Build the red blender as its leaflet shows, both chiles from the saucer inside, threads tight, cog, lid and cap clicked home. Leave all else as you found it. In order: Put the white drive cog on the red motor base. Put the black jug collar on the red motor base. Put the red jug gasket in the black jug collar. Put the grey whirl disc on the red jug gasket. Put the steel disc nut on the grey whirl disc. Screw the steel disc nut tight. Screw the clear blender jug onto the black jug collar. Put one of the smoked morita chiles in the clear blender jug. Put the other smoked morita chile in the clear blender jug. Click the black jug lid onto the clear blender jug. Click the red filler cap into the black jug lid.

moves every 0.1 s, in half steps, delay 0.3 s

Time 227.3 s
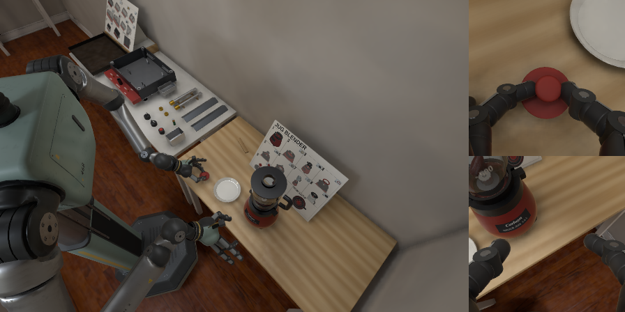C558 R495722304572567518524500403070t500456645i523602629m500543647r477602629e406683217 L456778391571570507517493402018t500520645i523422645m500484645r477422645e362693441

R518428564501510504500 L498496501m500499500
R531430579500512506500 L498496501
R540440585500514506500 L498492501t500501500m500500499
R548446583500516506500 L505474496t500503499m500498499
R556452576498516507500 L511452488500500497500t500508500i500493497m500493500r500493497
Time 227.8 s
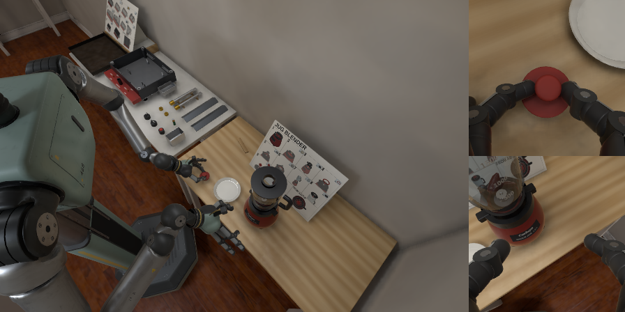C558 R498708312571568516521501402070t500456645i523602629m500543647r477602629e410692229 L456778391571570507517493402022t500522645i523422645m500482646r477422645e362693441

R563456572498514507500 L523438472499504490500t500510500i500486492m500488501r500486492
R570462569500514506500 L537434457500510482500t500511500i500486492m500487501r500486492e520504496
R573474556500514506500 L550436448500514476500t500512500i500487491m500487501r500487491
R569484543498510504500 L555440444500516473500t500512500i500489492m500487501r500489493
R555498526500506503500 L555444444501516470500t500512500i500491493m500487501r500492494
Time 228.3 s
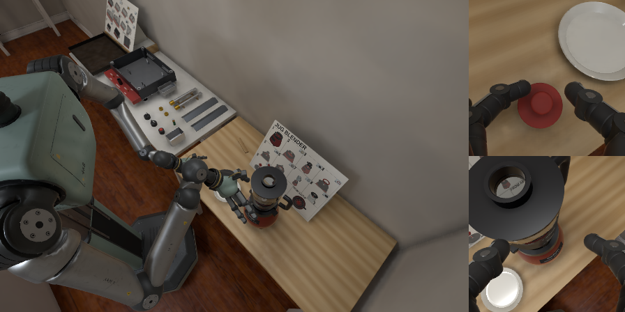C558 R512695334568573505507501400070t500455645i523602629m500543647r477602629e436694259 L459769389573568506515492402035t500528645i523415642m500475645r477416642e362692442

R539510514500504500500 L552448444502516469500t500510500m500491500r500494495
R518510503 L549450447502516469500e533512477
L549452447501516467500e537510476
L552452450502514466500e537512470
L552450450502512466500e539514466
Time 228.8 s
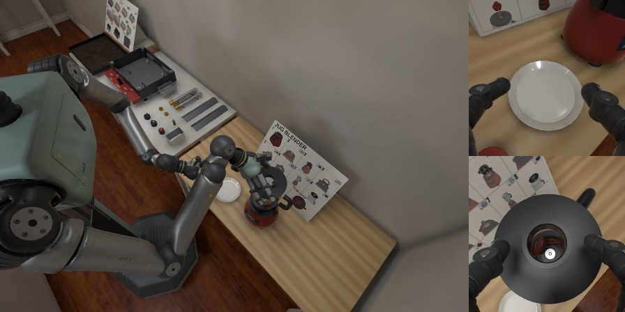C558 R529692345566576498498499400070t500455645i523602629m500543647r477602629e449687275 L475753375588548495500491400070t500544645i523399630m500456647r477400631e369695437

R499498498 L553448448502510469500r500499500
L553448448502510469500
L547452451502508475500
L540454457502506477500
L531462468501504483500
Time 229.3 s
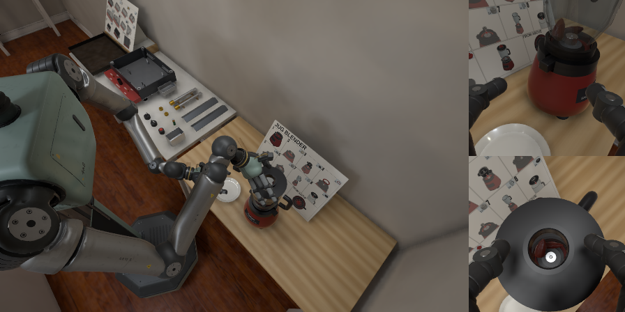C558 R529693345566575498498500400070t500455645i523602629m500543647r477602629e449687275 L489739361597520485485496401075t500547645i523398630m500455646r477398629e379698429

L524470476501502489500
L512482487e521498490
L502494496
hold
hold
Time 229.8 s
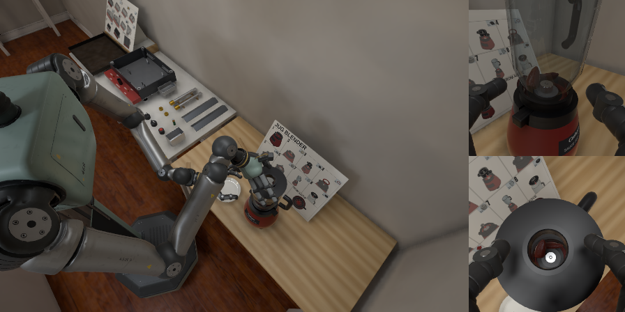C558 R530693345566575498498500400070t500455645i523602629m500543647r477602629e449687275 L500728350598502480480500402075t500547645i523398630m500455646r477397629e387700420

R497498500
hold
hold
R499500498
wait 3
Lt500503500m500497500
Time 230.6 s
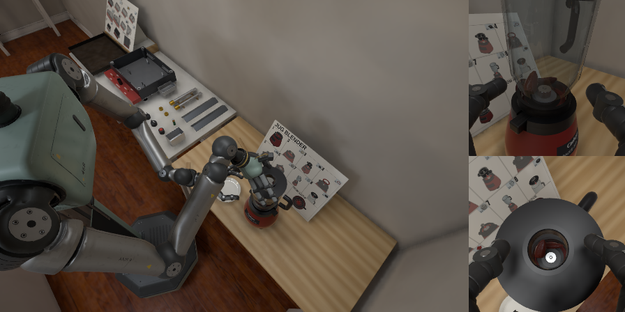C558 R530693345566575498498500400070t500455645i523602629m500543647r477602629e449687275 L501728350598502480480500402075t500547645i523398630m500455646r477397629e388700420

Lt500518499i500499499m500482500
Lt500538493m500465495
Lt500548482i500500499m500453485r500500499
Lt500540480m500464484
Lt500524485m500478487r500500499
Lt500511491m500490492
Lt500506495
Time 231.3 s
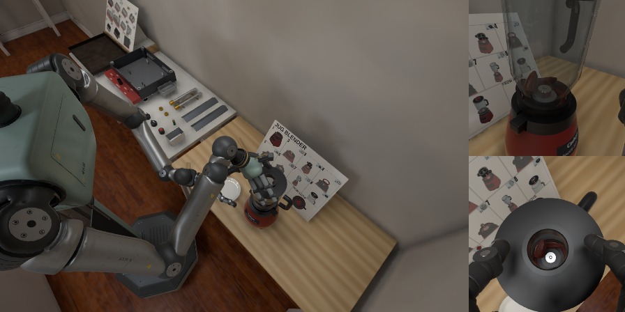C558 R530693345566575498498500400070t500455645i523602629m500543647r477602629e449687275 L501728350598502480480500402126t500585637i523398629m500413639r477398629e388700420

Lt500505495m500498498
hold
R497502500t500501500m500499500 L510498496t500497503i500504503m500504503r500504503
R497510500501502502500t500505500i500499501m500493499r500499501 L532498494t500493507i500508505m500508505r500508505
R496516498t500501500i500500499m500499500r500501500 L547498490t500490509i500511507m500511507r500511507
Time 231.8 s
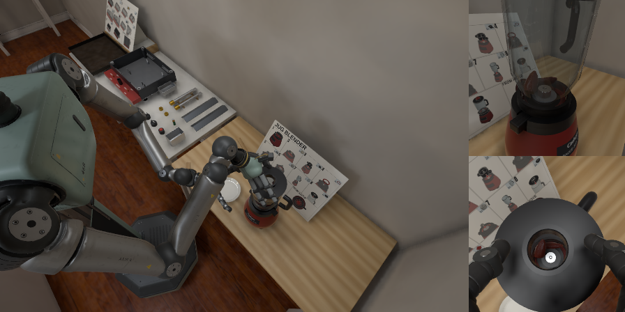C558 R530693345566575498498500400070t500455645i523602629m500543647r477602629e449687275 L501728350598502480480500402126t500602626i523398629m500400630r477399629e388700420

R499518498t500504500m500495500r500500501 L553500488t500488509i500512507m500512507r500512507
R499518498t500499500i500502498m500502500r500500499 L555500490t500492506i500511507m500509506r500510507
R496516498i500502498r500499500 L553500488t500493505i500503502r500503502
R496512498t500499500m500502500r500501499 L552498489t500495504i500503503r500503503e543490473
Ri500504496 L552498489t500497502i500501501r500502501
